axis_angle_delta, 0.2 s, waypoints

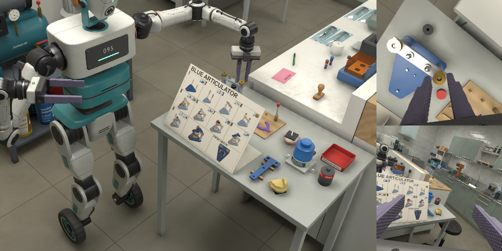R 341 -254 1247, 59 80 -7, 79 -57 23, 128. L 384 581 967, 0 1 -100, 65 76 1, 29. Base. Camera 1530 -913 2218, -54 54 -64, 68 73 5

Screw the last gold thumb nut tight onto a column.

right position: 0.0 0.0 0.0
left position: 0.0 0.0 0.0; rotation: 0.00 0.00 1.00 51.3
base: 0.0 0.0 0.0
